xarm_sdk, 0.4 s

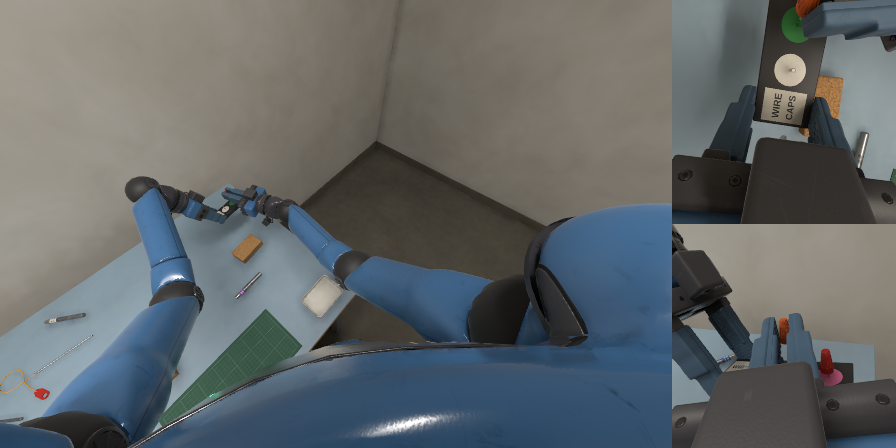R 700 192 993, 56 83 1, 83 -56 2, 11. L 658 249 945, 15 -46 -88, -78 -60 17, 49. Base. Camera 98 -19 1602, 53 -15 -84, -27 -96 0
right.set_servo_cartesian([699.7, 192.0, 993.0, 59.9, -88.4, 175.8])
right.set_gripper_position(97)
left.set_servo_cartesian([657.8, 248.6, 944.6, 168.8, -26.8, -47.7])
left.set_gripper_position(446)
base.move(0.0, 0.0, 0.0)

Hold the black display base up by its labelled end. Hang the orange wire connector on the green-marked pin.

right.set_servo_cartesian([698.2, 188.8, 973.3, 56.1, -88.8, 179.7])
right.set_gripper_position(4)
left.set_servo_cartesian([657.9, 248.5, 944.7, 168.8, -27.0, -47.7])
left.set_gripper_position(358)
base.move(-0.1, 0.0, 0.0)
